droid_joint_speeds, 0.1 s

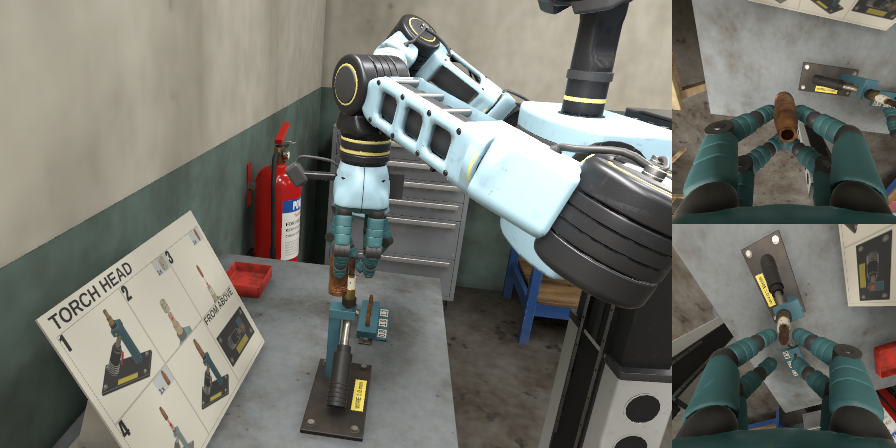R joints 126 10 -119 105 123 -63 107, 384 12 237, 0 0 -100, 87 -48 0, 15, tips 18 -15 131, 19 16 131, -19 16 131, -19 -16 131. L joints 106 63 -85 118 -75 103 -33, 401 236 326, 1 0 -100, 0 -100 0, 16, tips 19 17 130, 19 -15 130, -19 -5 130, -19 5 130. Torso joints 741. Base. Camera 435 858 602, -1 -94 -34, -100 -1 7

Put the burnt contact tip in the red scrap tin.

[0.27, -0.30, -0.24, -0.07, 0.43, 0.27, 1.91, 0.94, 0.000, 0.030, 0.000, 0.000, -0.029, 0.000, 0.000, -0.028, 0.000, 0.000, 0.028, 0.000, 0.00, 0.00, 0.00, 0.00, 0.00, 0.00, 0.00, 0.99, 0.000, 0.000, 0.000, 0.000, 0.000, 0.000, 0.000, 0.000, 0.000, 0.000, 0.000, 0.000, 0.000, 0.000, 0.000, 0.00]
